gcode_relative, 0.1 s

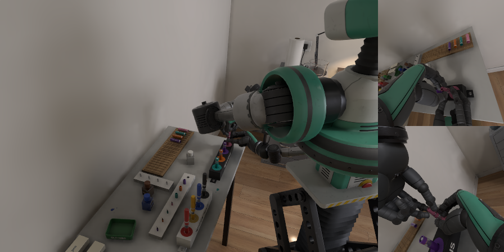R 467 163 75, 45 87 -21, 89 -45 1, 7, tips 14 34 124, 20 55 126, 4 56 125, -11 42 56, -22 41 51. L 464 165 112, -1 0 -100, -18 -98 1, 8, tips 15 -36 125, 24 -59 126, 6 -59 125, -10 -40 66, -22 -39 59. Base. Camera -552 608 840, 82 -20 -54, -24 -97 0

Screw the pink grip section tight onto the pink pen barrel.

T1 G91 G1 X0.0 Y0.0 Z0.0 A0.0 B0.0 C0.0 S0.0
T1 M100 (index) 1.0 0.5 0.0
T2 G91 G1 X0.0 Y0.0 Z0.0 A0.0 B-0.1 C-1.6 S0.0
T2 M100 (thumb) 0.0 -1.4 0.0
T2 M100 (index) 0.1 -3.3 0.2
T2 M100 (middle) 0.0 1.2 0.0
